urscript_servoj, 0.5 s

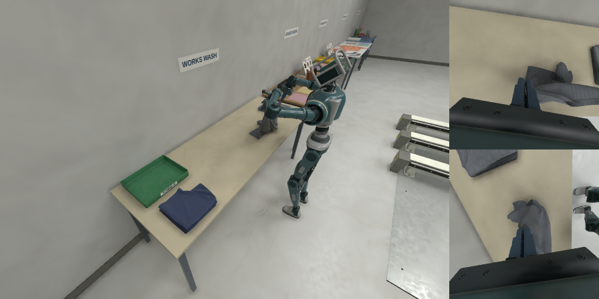R joints 75 51 -61 121 -105 103 -26, 438 -210 334, 28 -1 -96, -96 2 -28, 3. L joints 105 51 -93 125 -108 78 -113, 470 157 372, 55 -9 -83, -17 -99 0, 4. Torso joints 501. Base. Camera -185 1534 1110, 48 -61 -62, -80 -61 -2
servoj([1.3151, 0.8987, -1.0645, 2.1113, -1.8270, 1.8045, -0.4538]) # right
rq_move(248) # right
servoj([1.8333, 0.8978, -1.6169, 2.1856, -1.8898, 1.3536, -1.9760]) # left
rq_move(246) # left
set_torso([0.501])
set_base([0.000, 0.000, 0.0000])

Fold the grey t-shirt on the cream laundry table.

servoj([1.6484, 0.8677, -1.1877, 2.0052, -1.7055, 1.7921, -0.4684]) # right
rq_move(253) # right
servoj([1.9517, 0.9296, -1.5282, 2.1182, -1.7784, 1.3895, -2.1015]) # left
rq_move(242) # left
